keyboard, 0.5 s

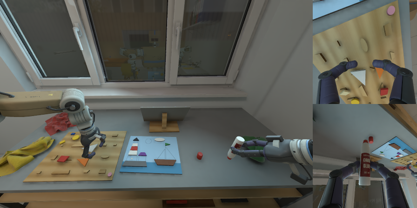R 310 353 255, -35 71 61, -88 -1 -48, 19, tips 0 -18 146, 0 18 146. L -310 494 338, 0 100 0, -28 0 -96, 33, tips 0 25 130, 0 -24 131. Base. Head 14 31. Camera 545, 0 52 85, 100 1 0

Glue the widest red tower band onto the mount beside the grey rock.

R> a6 r2 w1 x15 L> a5 f3 w1 x1 B -12 101 5.6
